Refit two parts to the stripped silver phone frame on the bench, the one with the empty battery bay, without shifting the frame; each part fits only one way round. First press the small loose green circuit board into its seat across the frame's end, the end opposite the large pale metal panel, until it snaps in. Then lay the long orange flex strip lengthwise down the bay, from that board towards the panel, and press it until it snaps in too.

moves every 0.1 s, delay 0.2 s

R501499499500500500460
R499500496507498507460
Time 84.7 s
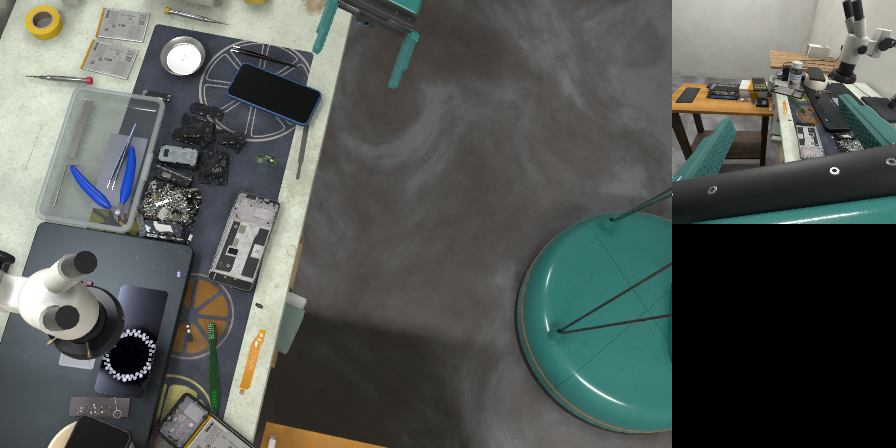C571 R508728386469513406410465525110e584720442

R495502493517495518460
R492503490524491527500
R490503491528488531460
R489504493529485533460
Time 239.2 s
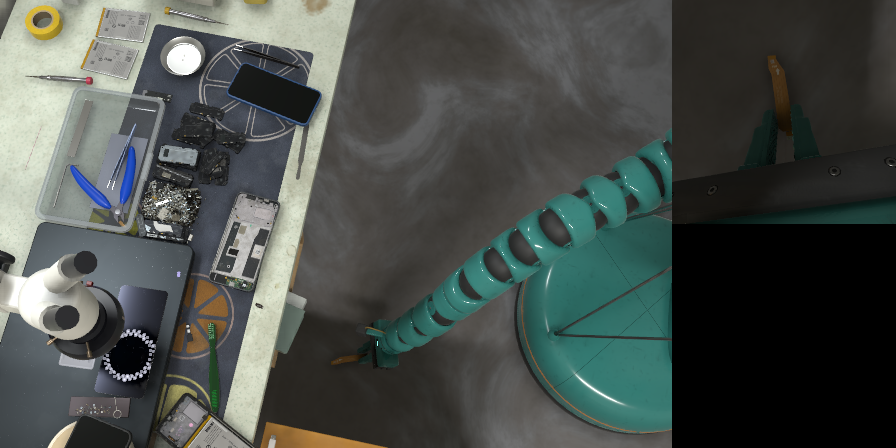C571 R521965323454588487494511599016e575861346

R502496501498505496500
R502496502498505496500
R503494502497510497500e498495503
R504490505494518498500e497488499
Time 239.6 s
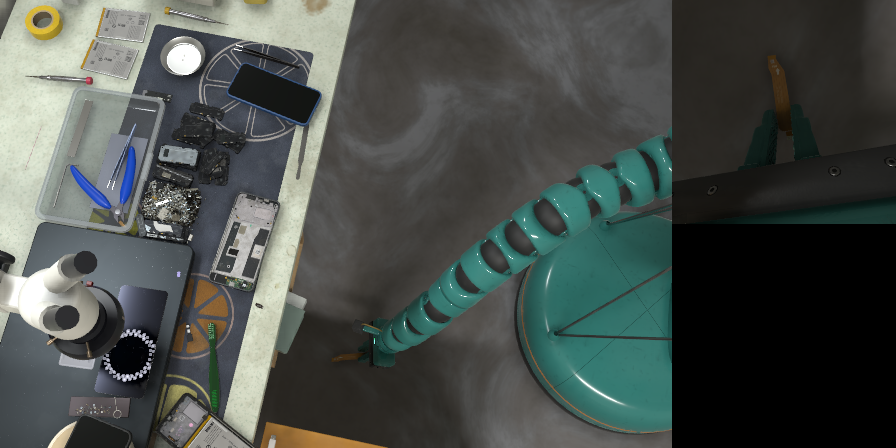C571 R521963323459591489503514599016e573859348

R505488507492523498500e498484500
R505488510491527498500e501487507
R505488511490530500500e505493513
R507489511490531501500e511497517
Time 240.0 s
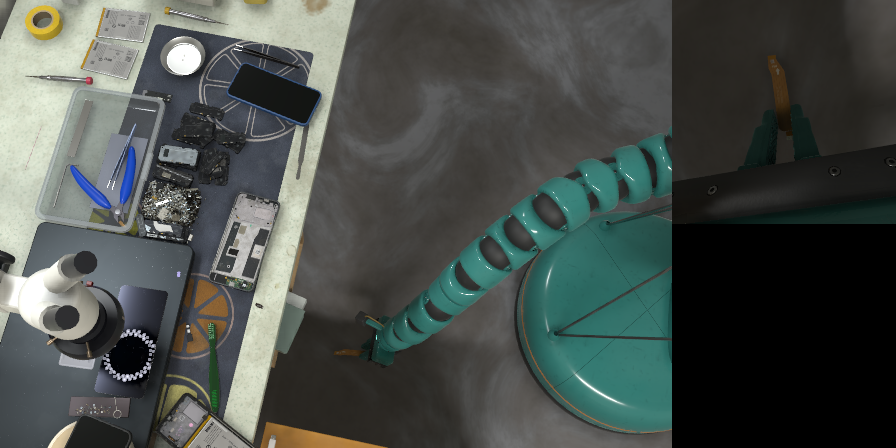C571 R522960325460591491529522593016e573854349

R508490512489534501500
R509490513488537502500
R510490514487538503500e515501514
R511492513486539504500e512496504
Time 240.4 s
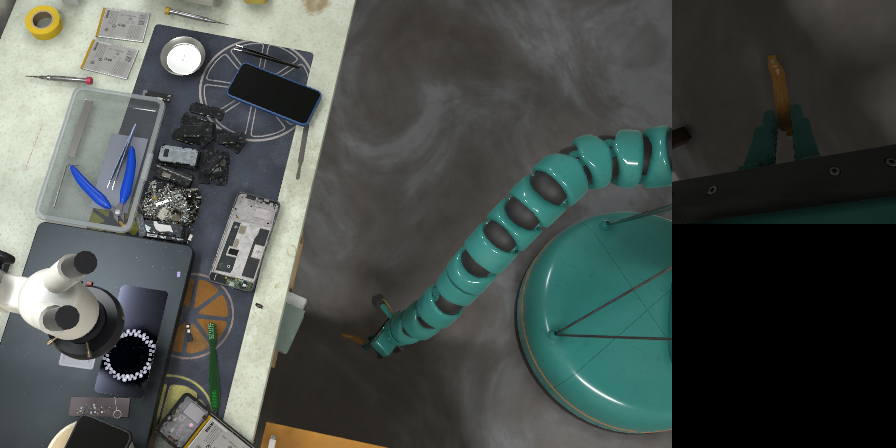C571 R525955330456590498568535565016e579853356

R511494512486539505500e510496497
R511496512487540506500e510497492
R511497512487539507500e511504496
R511498511487539509500e512505494
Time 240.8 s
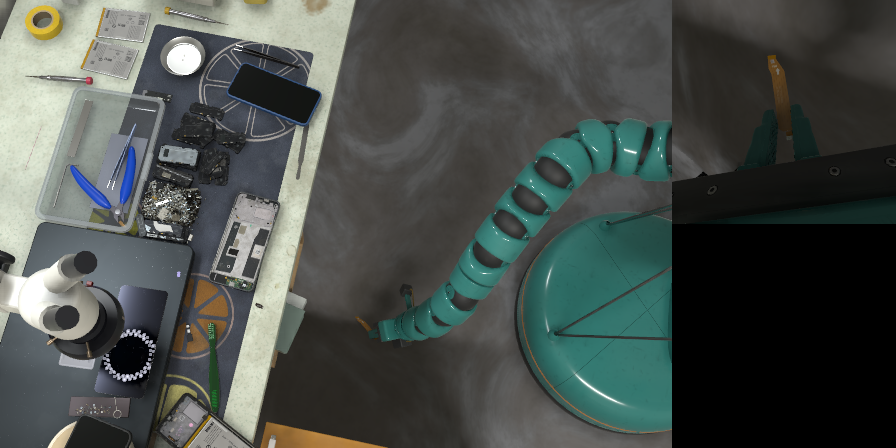C571 R530952335451587506587548512016e584852357

R511498510486539511500e510503487
R511498510487538513500e510503482
R510498509488537515500e511508483
R510499509488537517500e512515486
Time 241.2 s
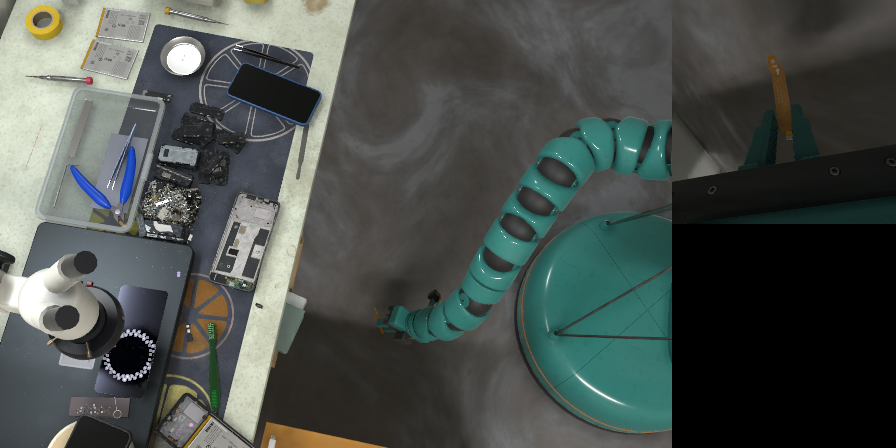C571 R534951341446582518570556455016e589852353

R509499509488537518500e512522492
R509499509489536519500
R508499509489535521500
R508500509489534523500
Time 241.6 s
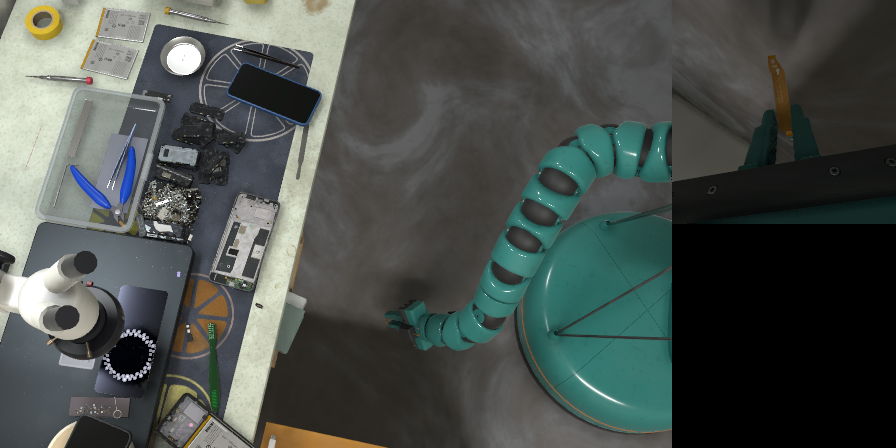C571 R538951344441573534522555419016e594860350

R506500509489533524500
R506500509490533524500e519534484
R506503509490530524500e518534481
R506507508491527523500e517531479
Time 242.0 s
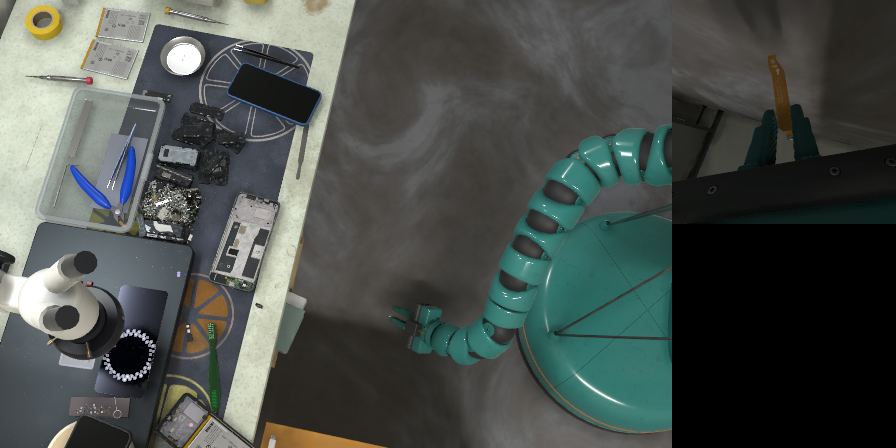C571 R541951348441562552464538415016e601874346

R504510506492522520500e515528480
R503513504494515515500e515528483
R501514503496510511500e512524486
R500512502497507509500e507517488
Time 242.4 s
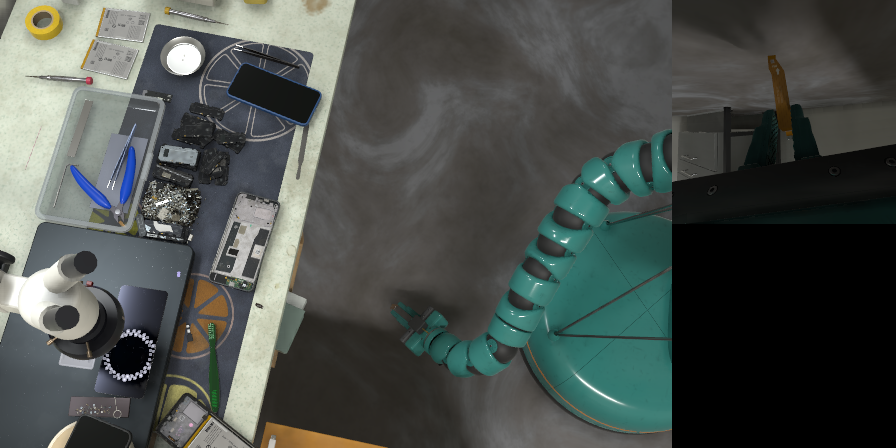C571 R543954351446553566427511432016e608886338

R499506499498504505500e504509492
R499502498498501502500e501503498
hold
R500500500500500500500
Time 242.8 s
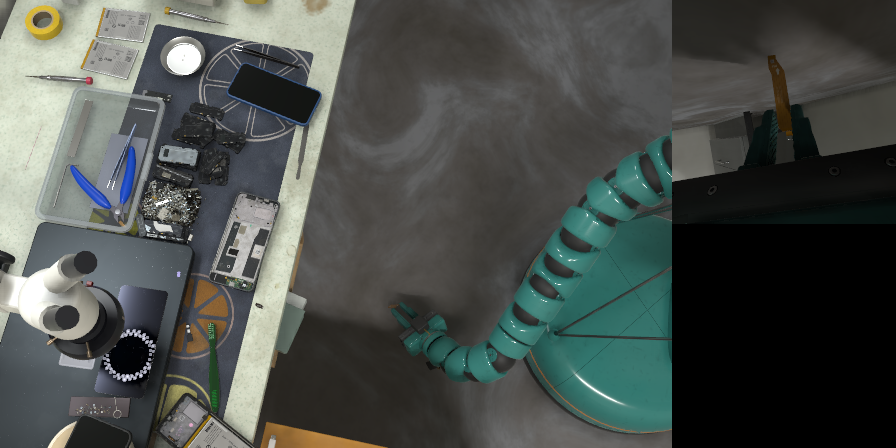C571 R543958352447550569421500439016e610891335

hold
hold
hold
R501500499
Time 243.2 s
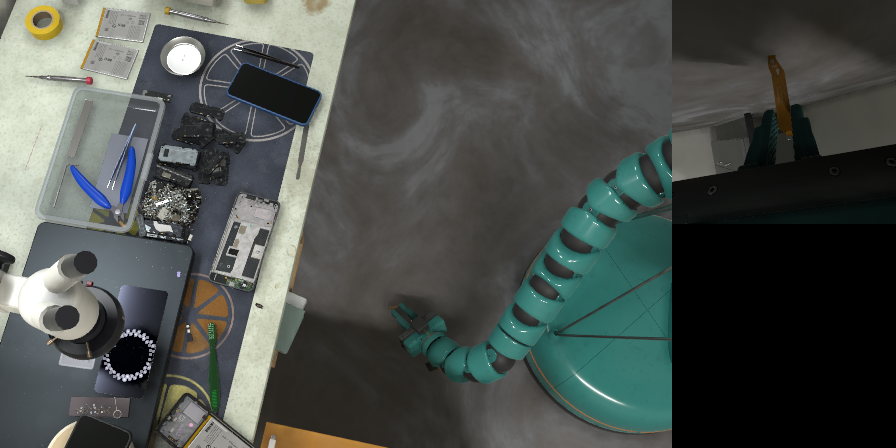C571 R543959352447550568421500439016e609890335

R503502496
R505503493
R507504490499500499500
R510505487497500497500
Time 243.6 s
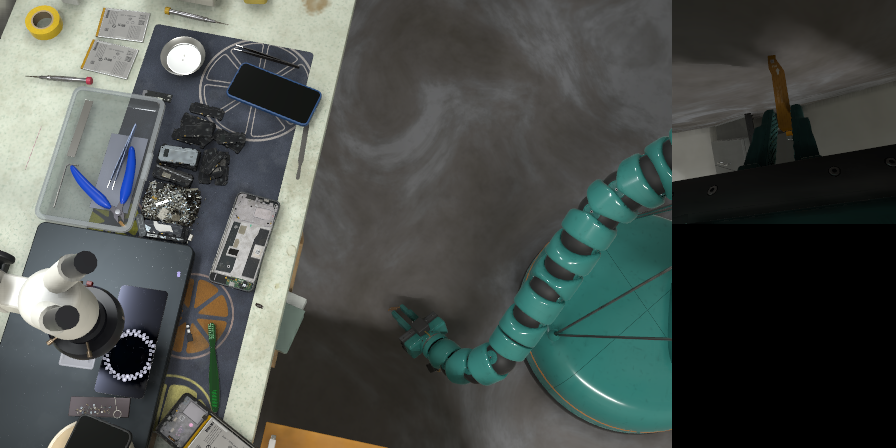C571 R544959350447550568421500439016e610890333

R511506486495501496500
R511507485492502495500
R510508483490504493500
R509509484488505491500
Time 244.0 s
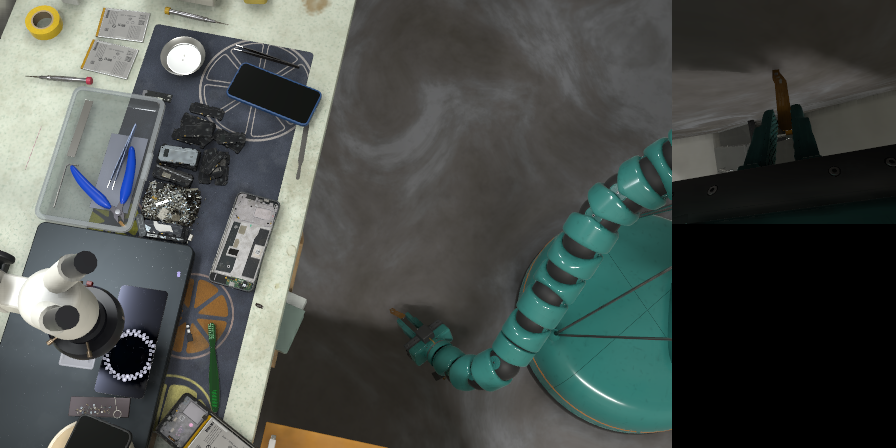C571 R548962344451558565420500440016e611889331

R507509484486506490500
R505509487485507490500
R502508488484508491500
R500507489484508491500
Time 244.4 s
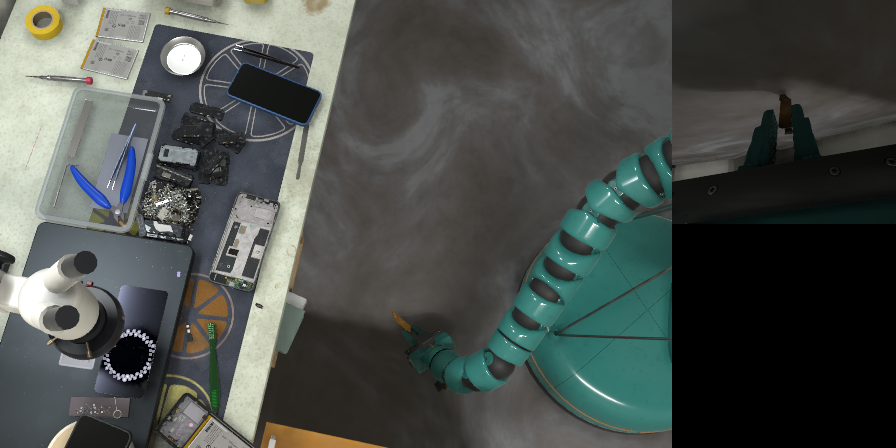C571 R552966338465575556415500447016e606885332

R499507490484508492500
R497506491484508492500
R496505492484509493500
R495504493484509494500
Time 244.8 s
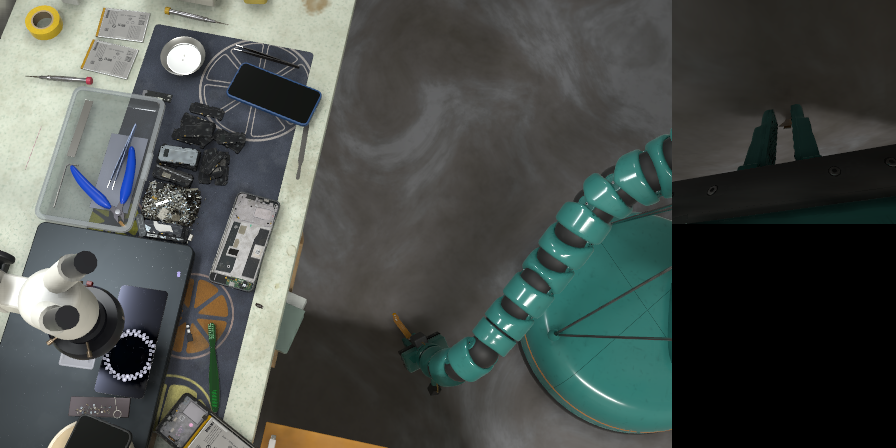C571 R551969333481589541409500457016e599881337

R494503494484510494500
R493503495485510495500
R492502495485510496500
R492502494484511496500
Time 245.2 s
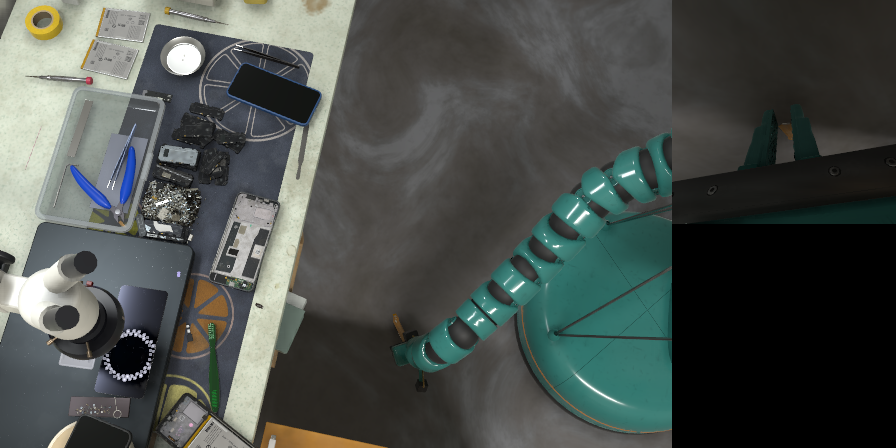C571 R549971331493597522404500471016e591879345

R491502495484511497500
R491502496484511498500
R491503498485512499500
R489502498485513499500
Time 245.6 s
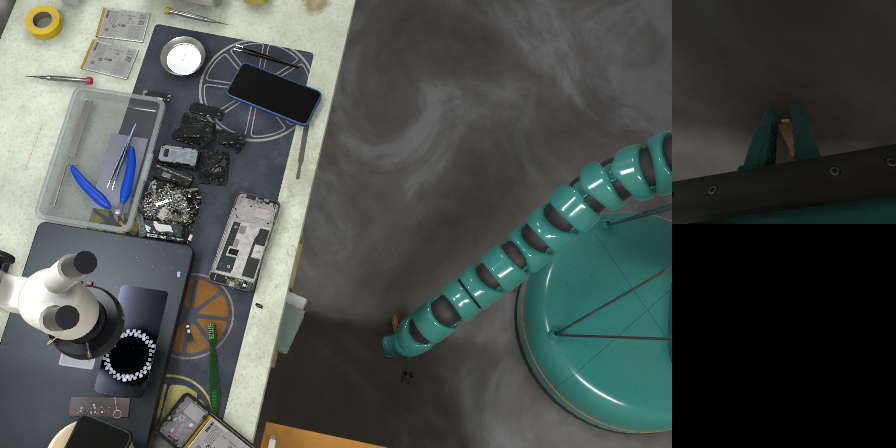C571 R546972328500600501401500486016e587880354

R490502498485513500500
R490502499485513501500
R490503499486513501500
R490503500486513501500
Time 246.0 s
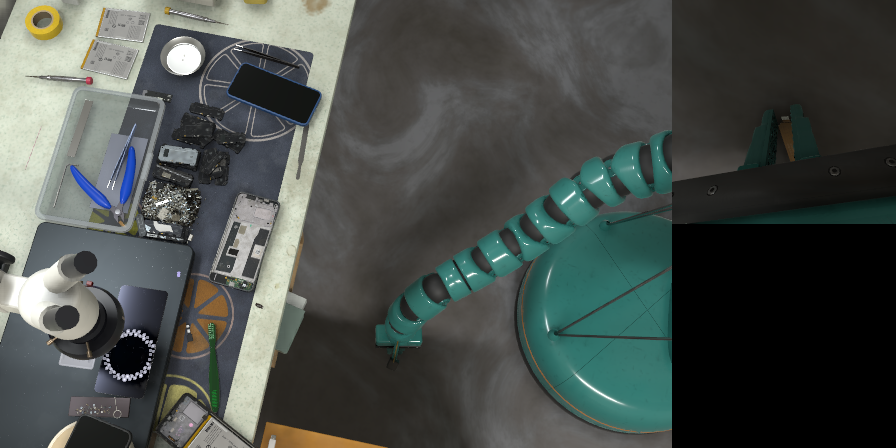C571 R542973327499598479400500505016e586884363

R489502500486513502500
R489502501487514503500
R489501502487514504497
R489502502487514505500
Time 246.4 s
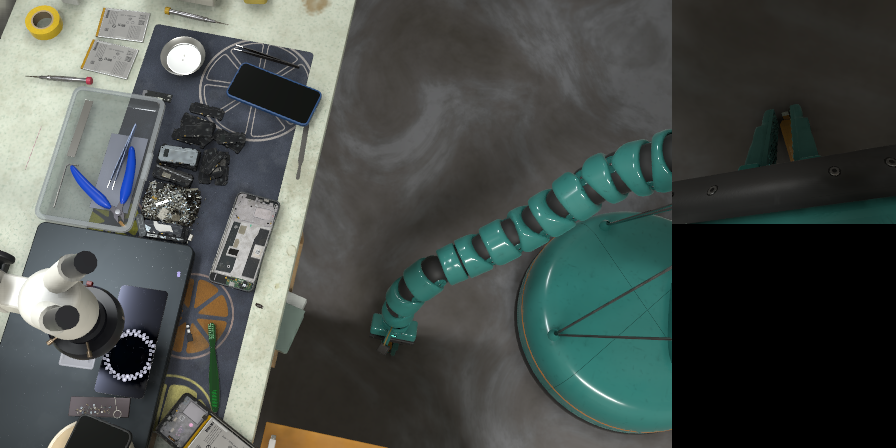C571 R537974327491592462403501524015e588889371

R491502502490511504500
R496501501495506502497
hold
R500499500500500500497
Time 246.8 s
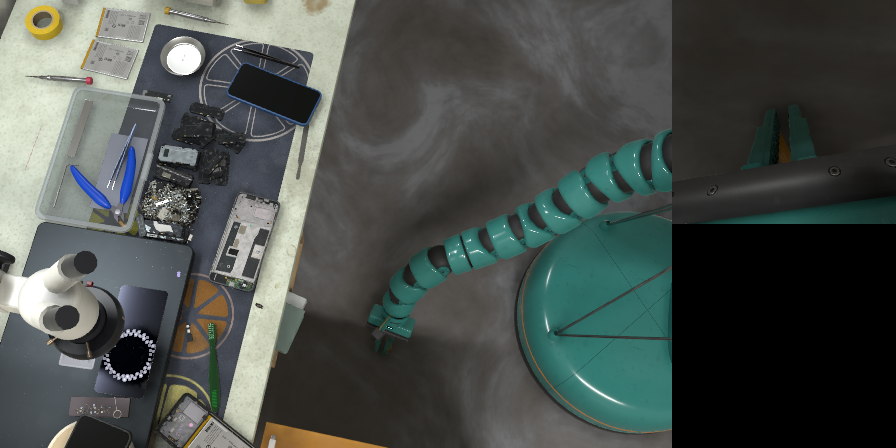C571 R533975328481585452408500538008e592894376

hold
R501499501500499500540
R507499502497494501540
R512497505494489502540
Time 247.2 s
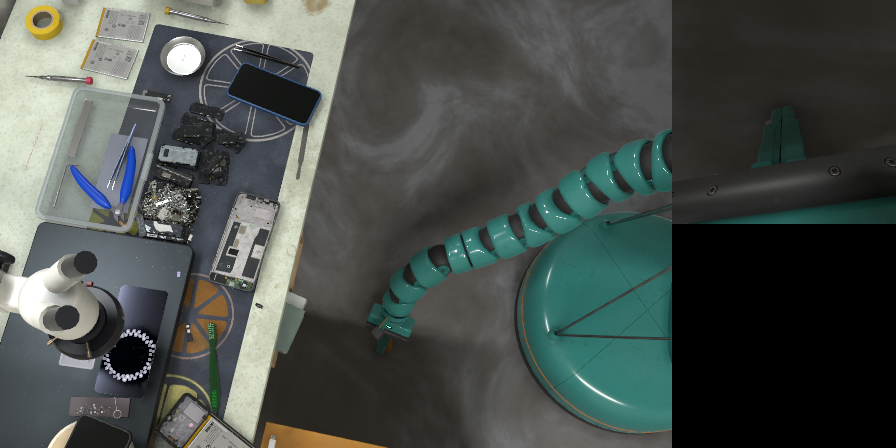C571 R533974328481585452407501538000e592894376

R514495506493486503540
R513494506493486503540
R507495504495491502522
R503498501
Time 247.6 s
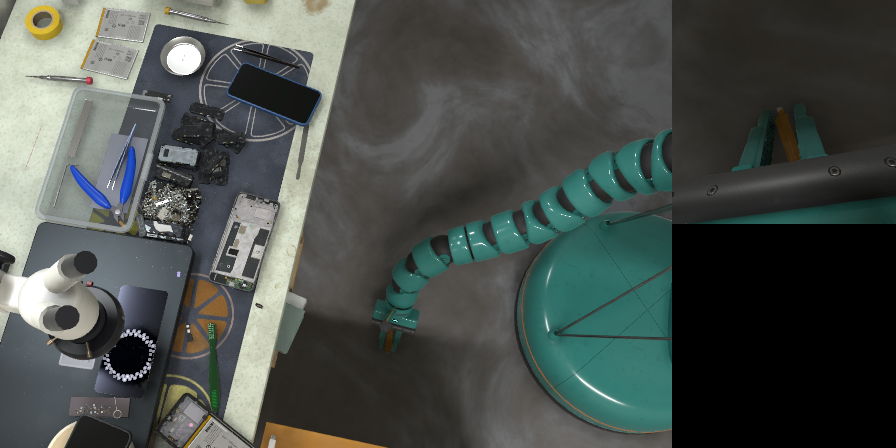C571 R539973330487580441402500521041e595897381

hold
hold
hold
hold
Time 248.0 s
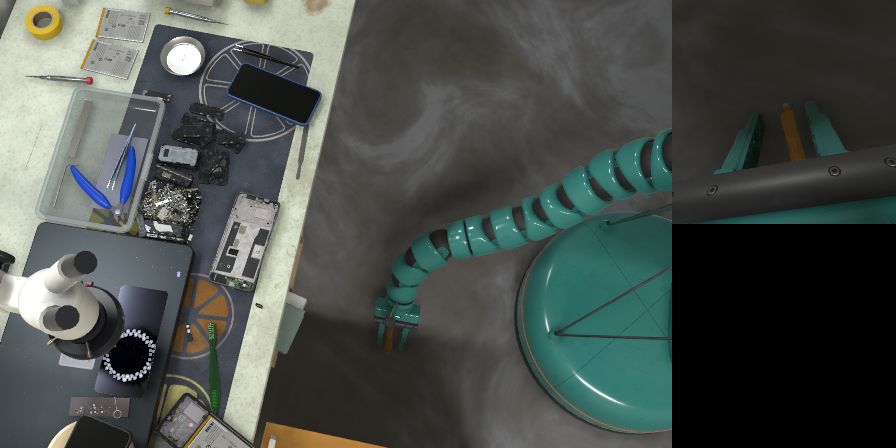C571 R539973330489579439402500518045e594897383

hold
R498501493498498501469
R497504485495497501500e477488507
R498506487495498500500e475489504
R499507493497499500500
R499505496
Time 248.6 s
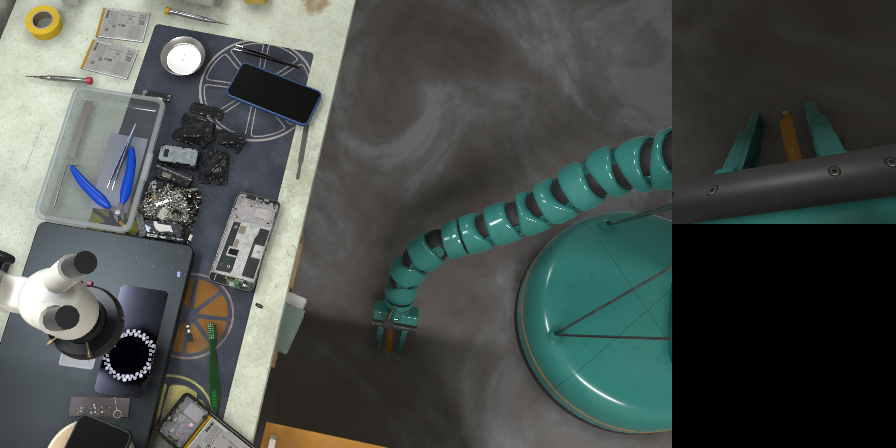C571 R539974326490576435401500515023e587893384

R497501498499500501500
hold
R501501501
hold
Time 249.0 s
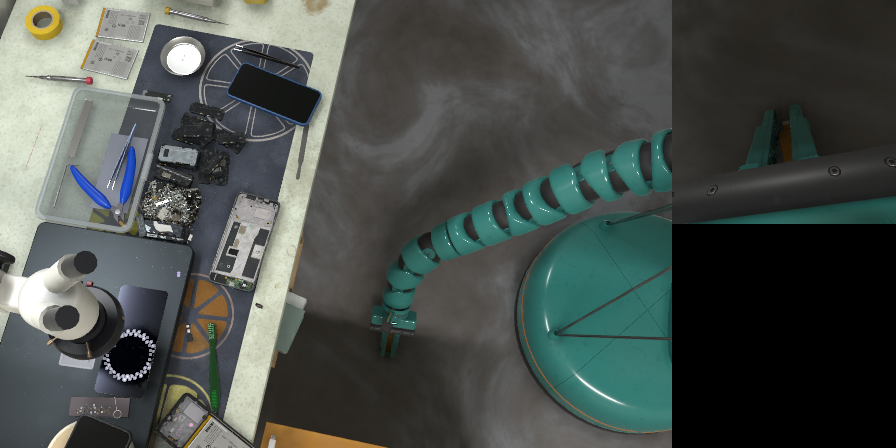C571 R538976325490574433401500515014e585893383

hold
hold
hold
R501499500
hold
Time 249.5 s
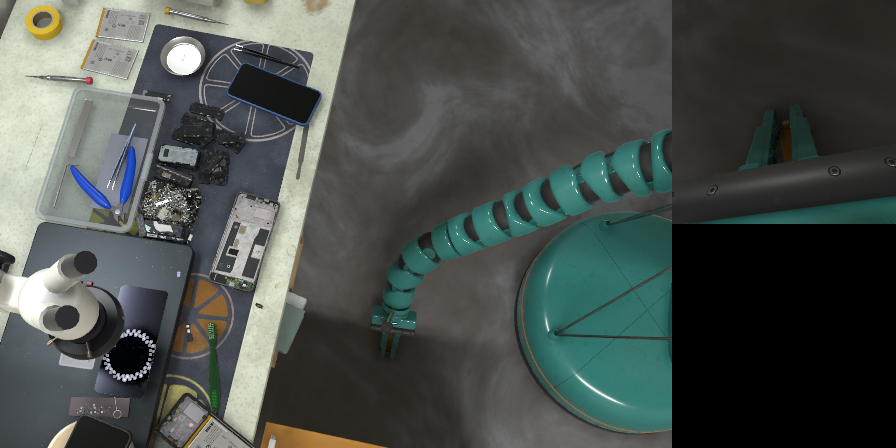C571 R538976325490574434401500515014e585893383

hold
R500499500
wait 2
R500501500
R500502499501500500500
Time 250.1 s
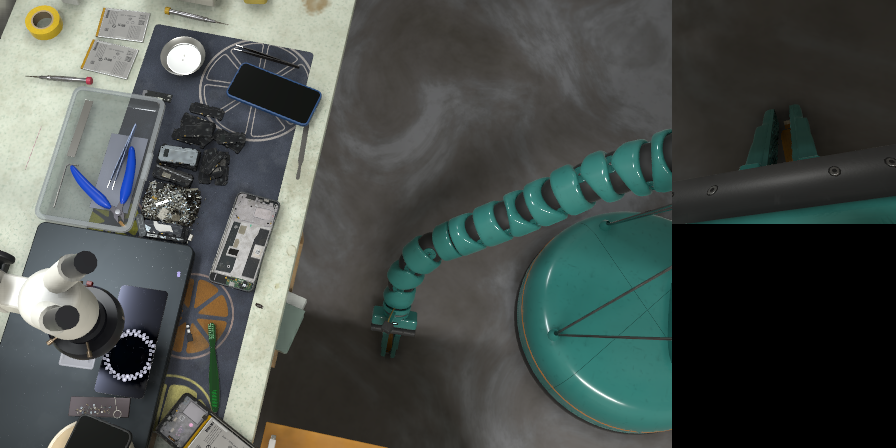C571 R538976325490574434401500515014e586893383

R500503499
R501503500
hold
hold
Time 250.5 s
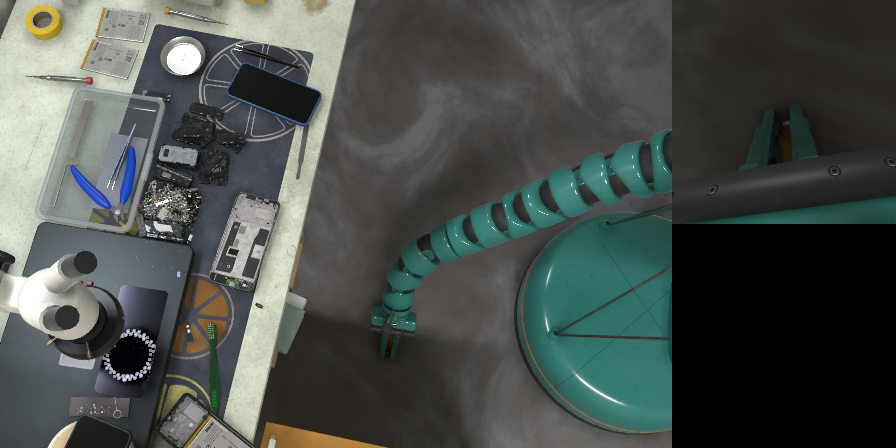C571 R538977325490574434401500515014e584893382

R500501500
hold
hold
hold
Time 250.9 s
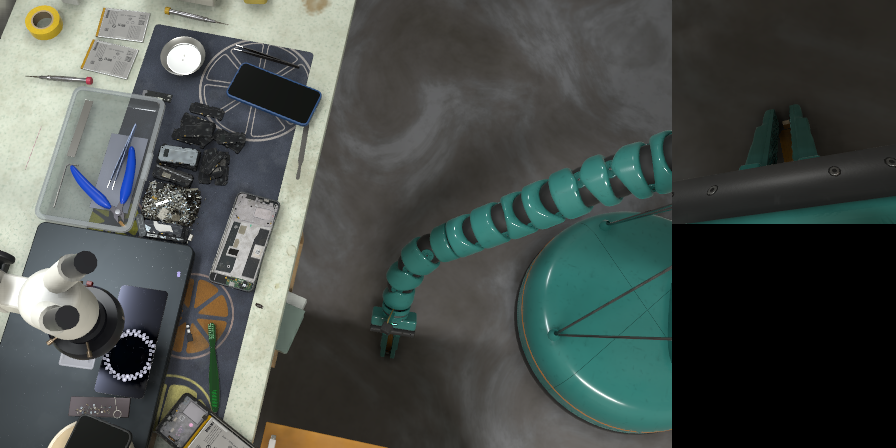C571 R538977325490574434401500515014e584892382

R500502500500500500497
hold
hold
R501502500
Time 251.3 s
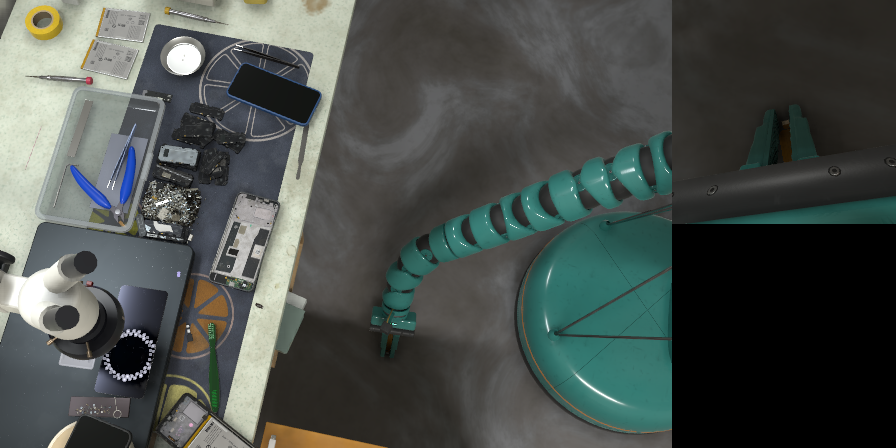C571 R538977325490574433401500515013e583892381

R502502500501500500497
hold
R502502500501500500497
hold
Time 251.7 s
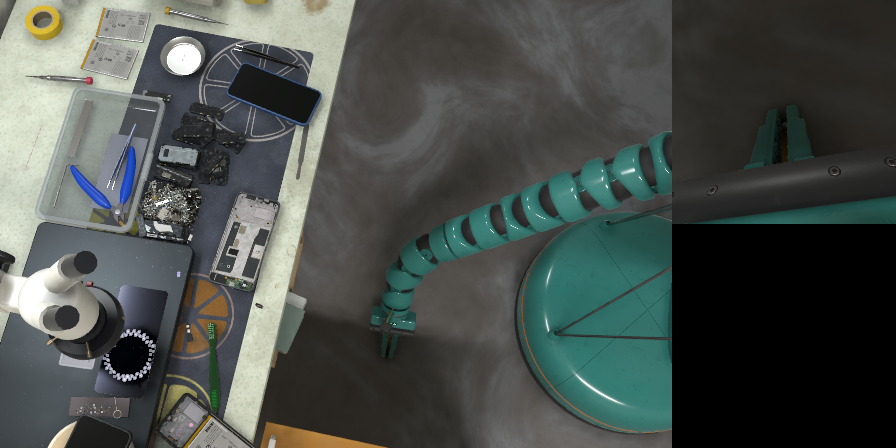C571 R538977325490574434401500515008e583892382

hold
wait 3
R501500499e496495501
R501498499e491490503
R501496500e490487504
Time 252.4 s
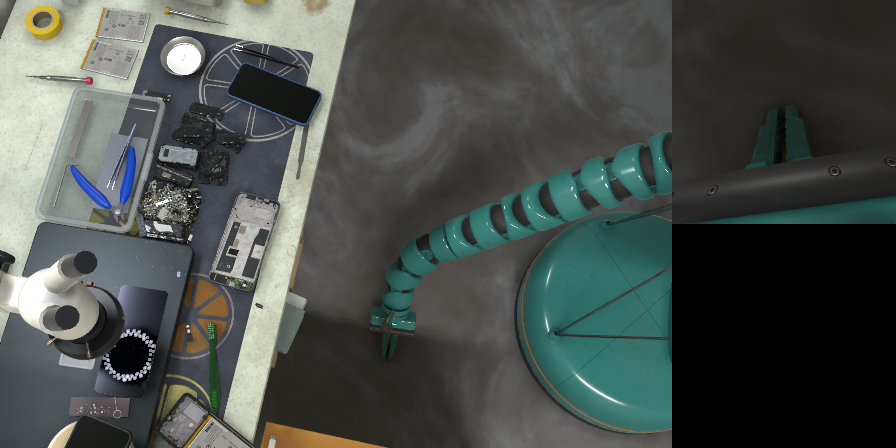C571 R538977325490574434401500515006e583892382

R500493500
R500491501
R500490500
R499489501
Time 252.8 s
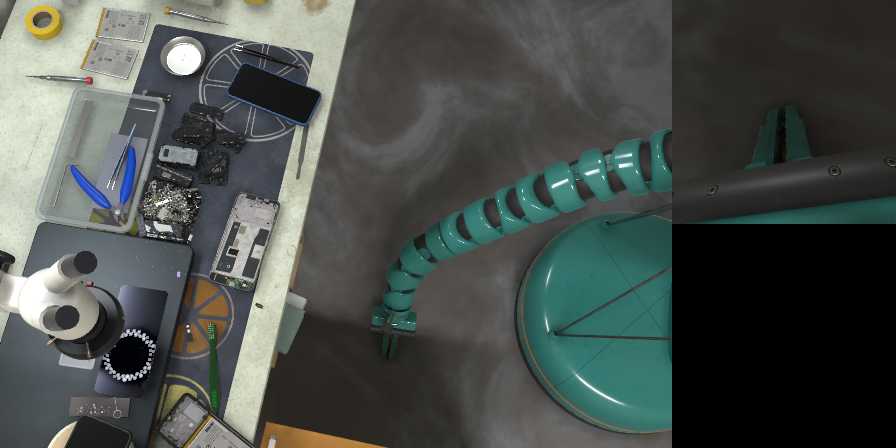C571 R538975325490574434401500515006e579886384

R500490500
hold
hold
hold
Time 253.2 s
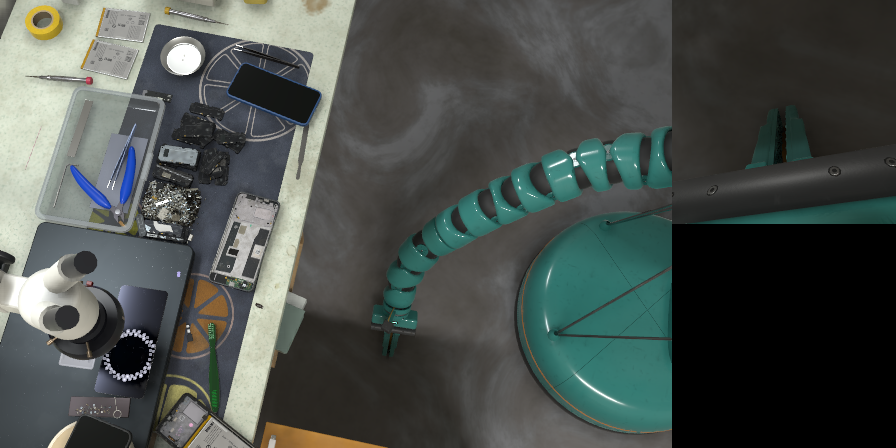C571 R538972325490574434401500515006e577881385

hold
hold
R499504500
R499508501
R500510500
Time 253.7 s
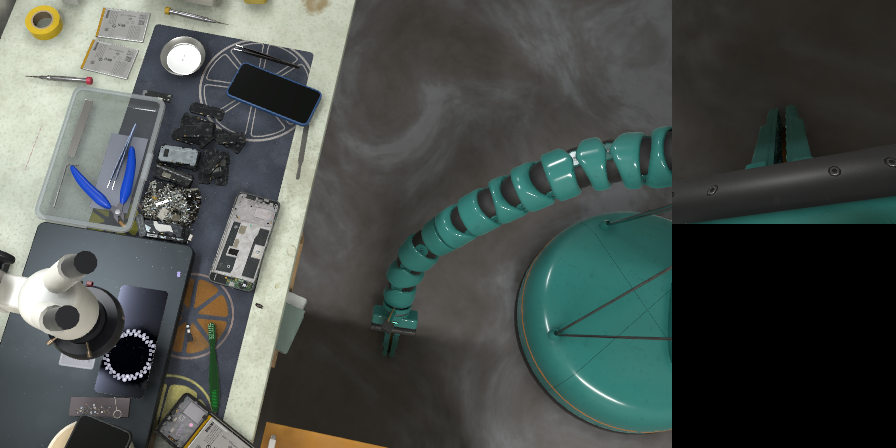C571 R538972325490575434401500515006e577882385

R501509500
R499506499
R500505500
R501503500
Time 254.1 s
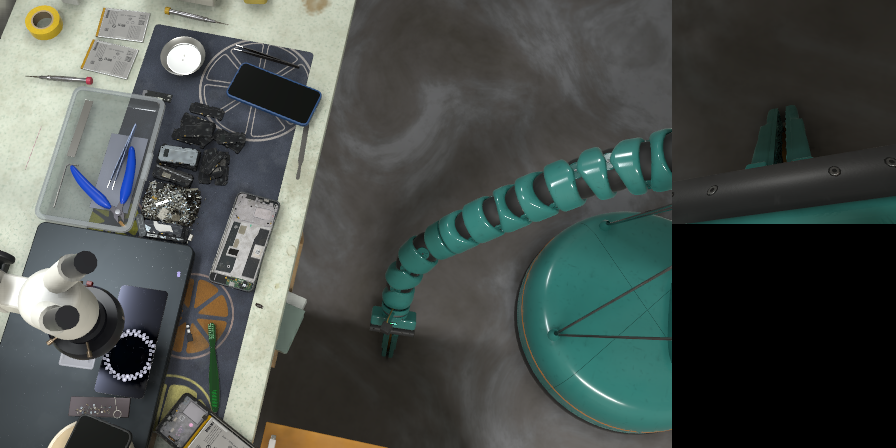C571 R538976325490575434401500515006e580888383

hold
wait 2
R500499500500500500508
hold
R501499501
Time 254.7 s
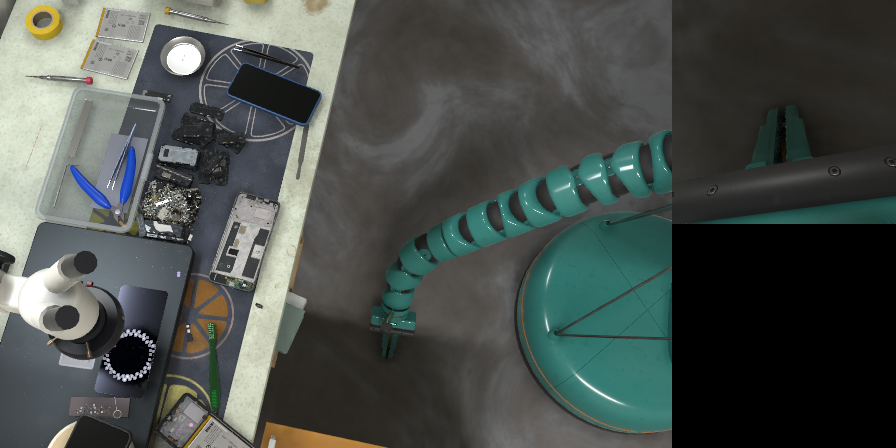C571 R538977325490575434401500515006e582890382

hold
hold
hold
hold
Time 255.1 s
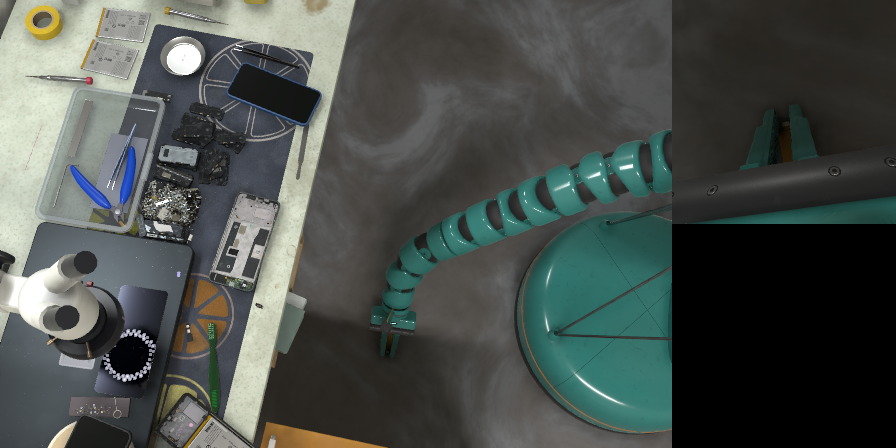C571 R538977325490574434401500515014e581890383

hold
R500500500
R500501500
hold
R500500500500500501500
hold
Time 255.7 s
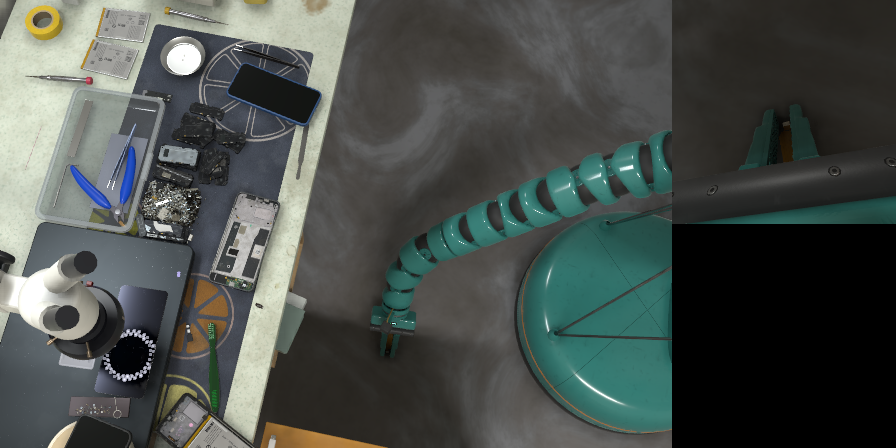C571 R538977325491574434401500515014e582891382

hold
hold
R500499501
hold
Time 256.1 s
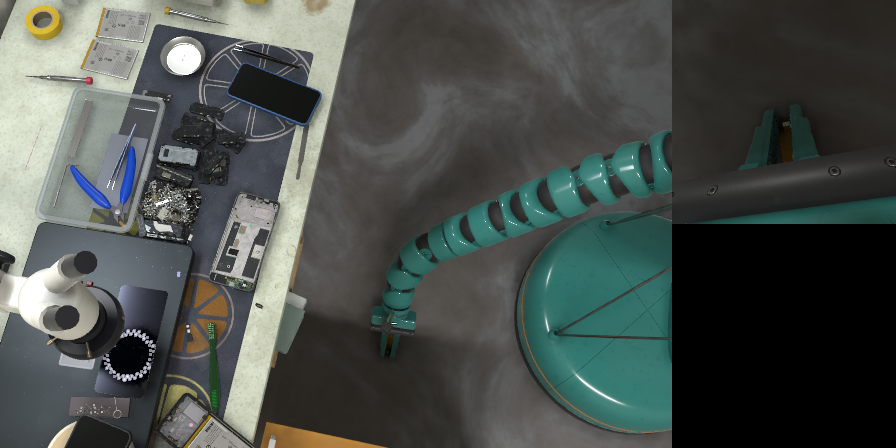C571 R538977325490574434401500515014e583891383

R500499501
R500500501
hold
hold
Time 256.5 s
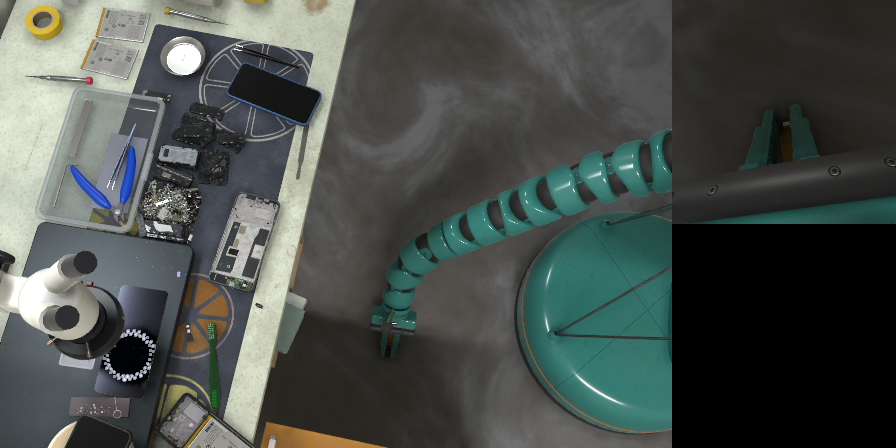C571 R538977326490574434401500515014e582891383

hold
R500500500500500500497
hold
hold
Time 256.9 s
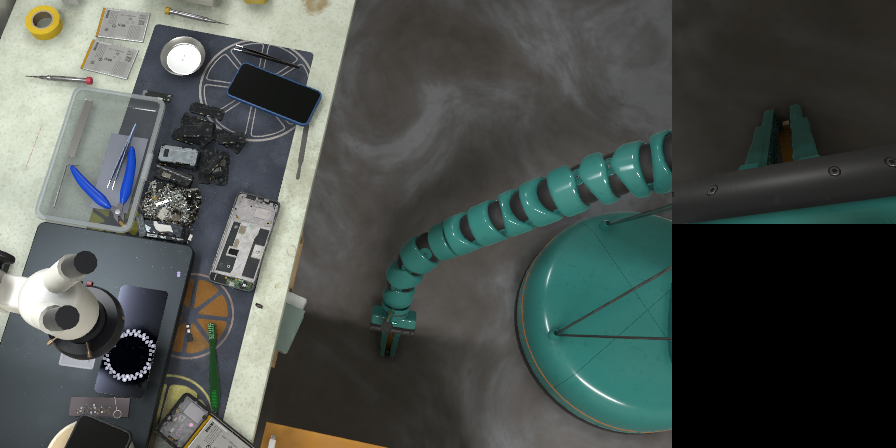C571 R538977326490574434401500515014e583891383

R500500500501500500496
hold
R500500500500500500497
hold
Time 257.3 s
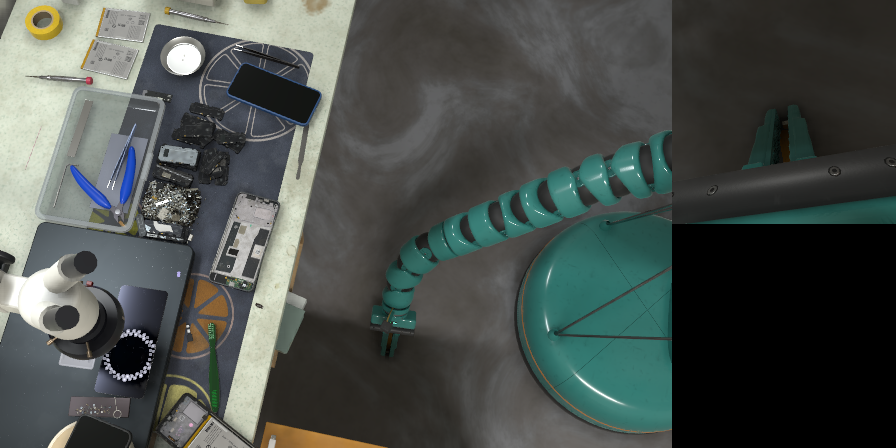C571 R538977326490574434401500515010e582891383

hold
hold
R501500500
hold
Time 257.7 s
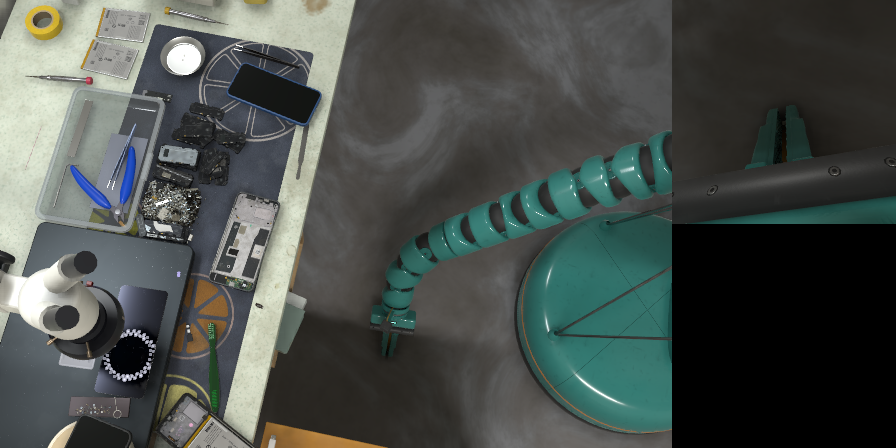C571 R538977326490574433401500515007e583892382

hold
R501500500501500500496
R501497500501500500497
R500493500e499492501
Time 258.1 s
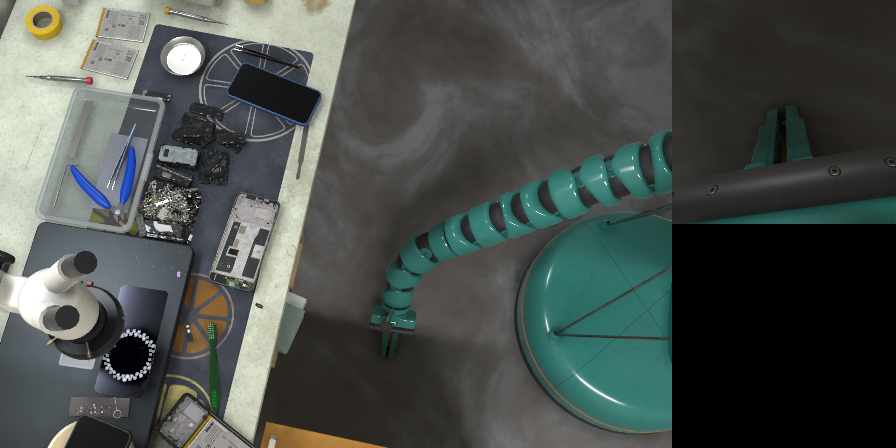C571 R538977326490574434401500515007e583892383

R499487500e501489499
R501483500e502484499
R500478501e499478502
R500474500e497473504
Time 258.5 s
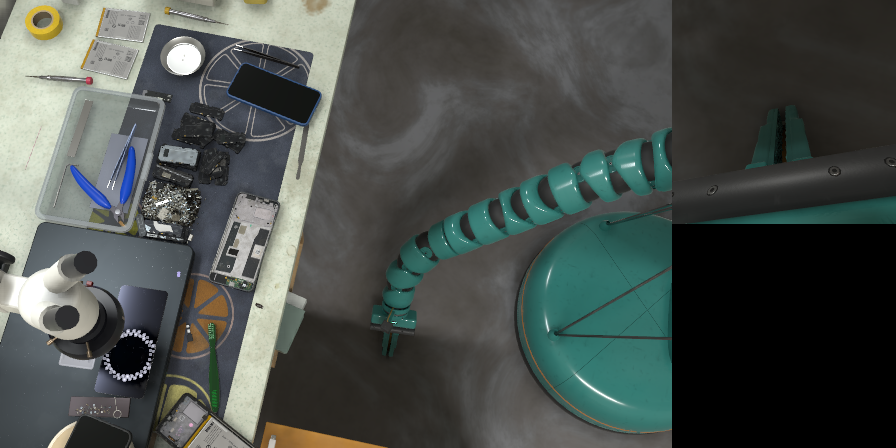C571 R538973326490575434401500515006e582887383

R501474500e498474505
R502478499e500479502
R501480500e501482500
R500479500e501481500
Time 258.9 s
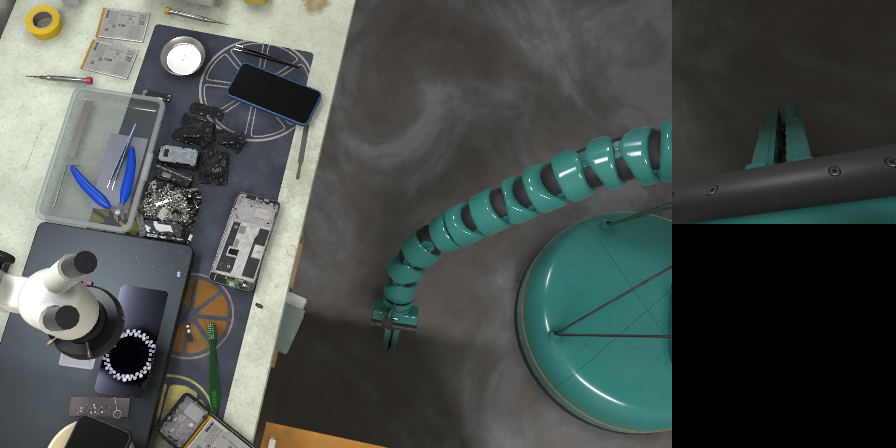C571 R538963326490575434401500515006e581876385

R500479500e501481500
R501481499e501482499
R501481500e501482499
R501479499e501480500
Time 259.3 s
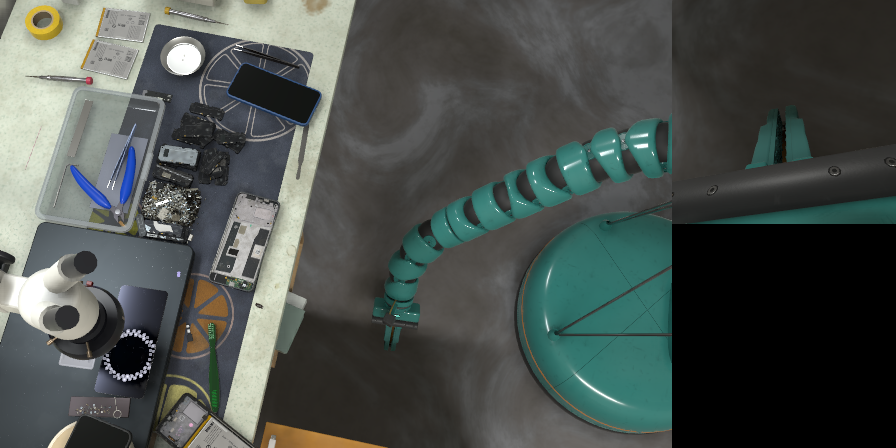C571 R538954326490575434401500515006e581868385

R500480500e501482499
R500479500e501481500
R500479500e500480500
R500479500e500480500
